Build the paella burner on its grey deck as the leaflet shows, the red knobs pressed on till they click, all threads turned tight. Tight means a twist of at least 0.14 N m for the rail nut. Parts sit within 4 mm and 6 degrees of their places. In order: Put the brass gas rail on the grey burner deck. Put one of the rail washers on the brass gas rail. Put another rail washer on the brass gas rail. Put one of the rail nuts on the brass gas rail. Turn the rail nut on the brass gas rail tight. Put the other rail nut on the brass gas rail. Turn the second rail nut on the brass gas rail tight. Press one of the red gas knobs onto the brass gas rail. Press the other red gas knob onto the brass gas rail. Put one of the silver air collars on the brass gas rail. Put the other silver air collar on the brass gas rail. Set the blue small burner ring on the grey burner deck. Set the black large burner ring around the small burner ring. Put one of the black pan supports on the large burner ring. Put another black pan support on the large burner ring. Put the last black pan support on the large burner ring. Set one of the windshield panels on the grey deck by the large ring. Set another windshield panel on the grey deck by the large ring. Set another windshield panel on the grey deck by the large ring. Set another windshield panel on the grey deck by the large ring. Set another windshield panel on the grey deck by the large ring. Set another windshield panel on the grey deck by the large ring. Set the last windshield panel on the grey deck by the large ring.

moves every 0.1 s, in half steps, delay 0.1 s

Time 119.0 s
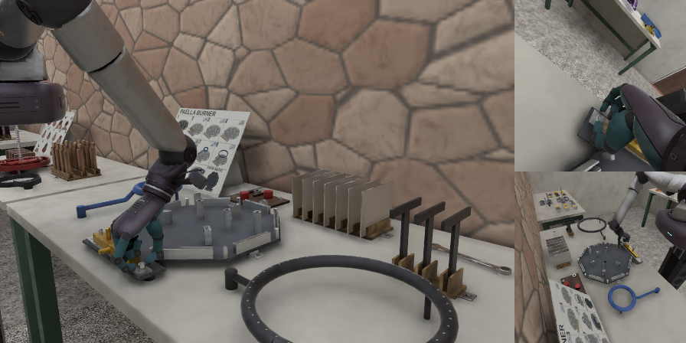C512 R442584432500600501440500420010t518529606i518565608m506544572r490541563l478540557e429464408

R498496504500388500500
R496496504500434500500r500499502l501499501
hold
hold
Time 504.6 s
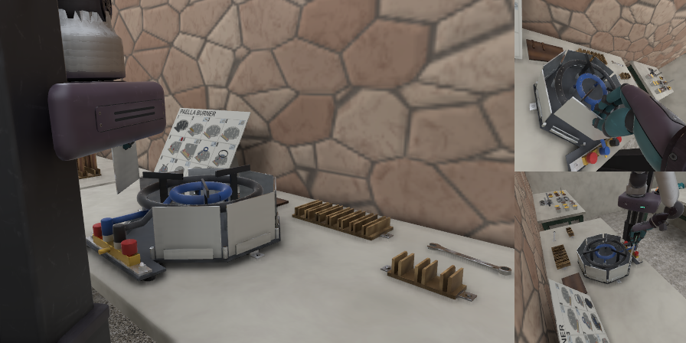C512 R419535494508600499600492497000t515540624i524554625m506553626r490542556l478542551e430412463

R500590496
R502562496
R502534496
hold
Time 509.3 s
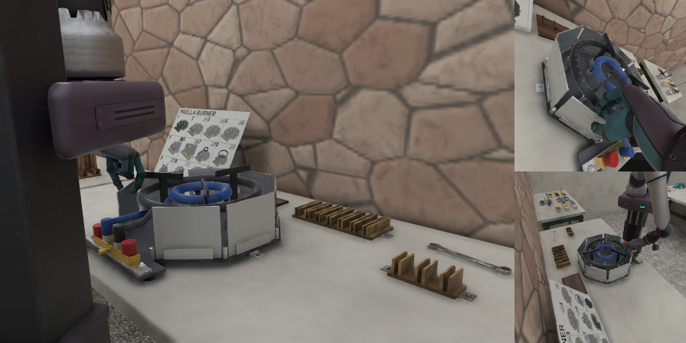C512 R419559493506600496600494503016t515532625i525562626m506562626r490542559l478540554e424431476

R502490498r500497504l501498503
R502480498r500498504
R502470498
R502466498r500500502l500500502
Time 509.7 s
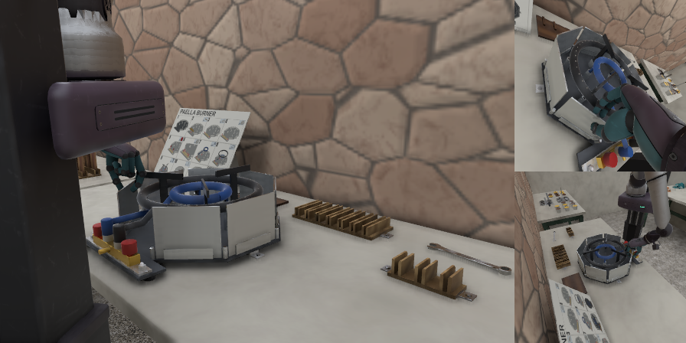C512 R419558493506600496600494503016t515531625i524562625m506563626r490540564l479538557e425430476

R502470498r500500502
hold
R502488498l500501501
hold
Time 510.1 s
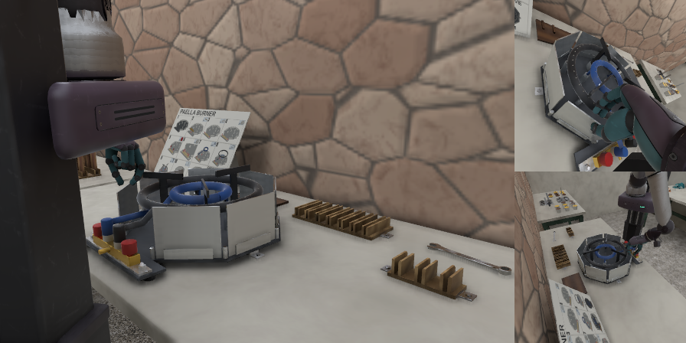C512 R419554493506600496600494503016t515531625i524562625m506563626r490540566l479538559e426427474

hold
hold
R502480498t500489500i500512500m500511500
R502458498t500477500i500520501m500523500
R502424498t500475500i500523500
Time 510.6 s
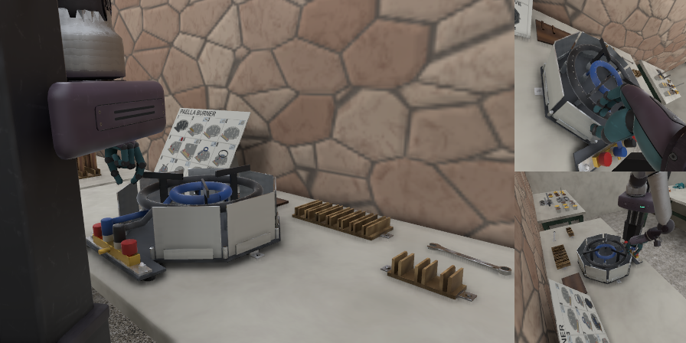C512 R419553493506600496600494503029t515525625i524569626m506569626r490540566l479539560e426426474

R502396498i500516499m500515499
R502370498
R504356496500500502500i500503500
R502360496502500504500
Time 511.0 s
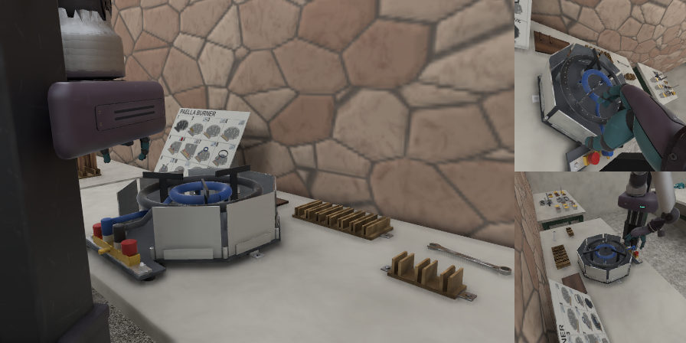C512 R419537493506600496600494503069t515504625i524589625m506589625r490540566l479539560e430416467

R504378496503500506500
R504414496505500508500
R504450496505500510500
R502490496505500508500
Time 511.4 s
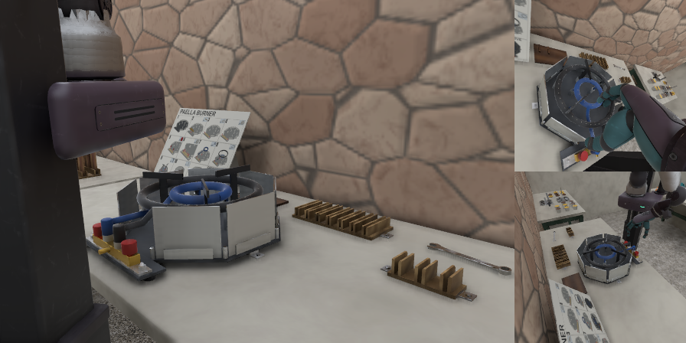C512 R419519493503600498600497503070t515504625i524589626m506589625r490540566l479539560e435403455

R502514498
R502520498
hold
hold
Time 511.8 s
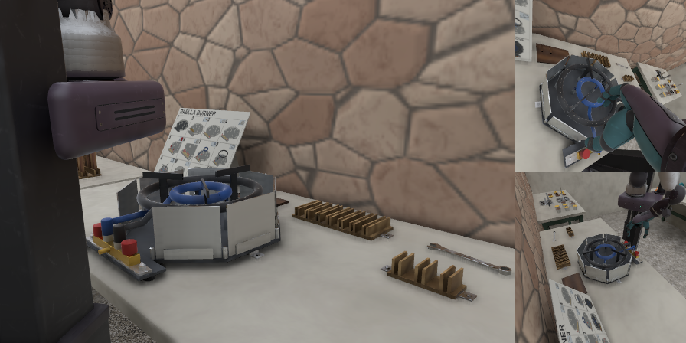C512 R419521493500600500600500503070t515504625i524589626m506589625r490540566l479539560e436402454

hold
hold
hold
hold
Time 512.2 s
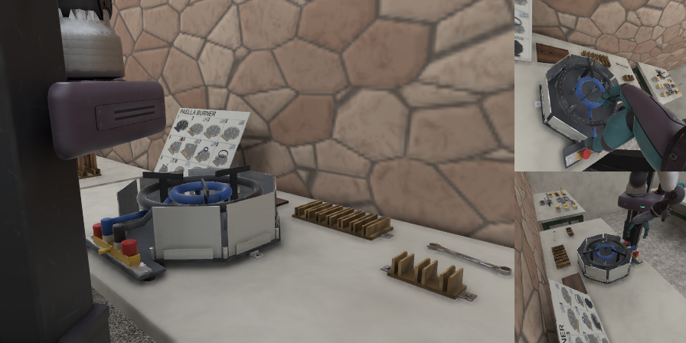C512 R419521493500600500600500503070t515504625i524589626m506589625r490540566l479539560e436402454

hold
hold
hold
hold
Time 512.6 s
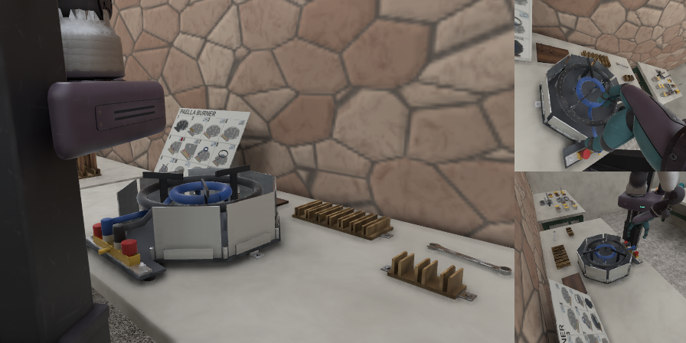C512 R419521493500600500600500503070t515504625i524589626m506589625r490540566l479539560e436402454

done
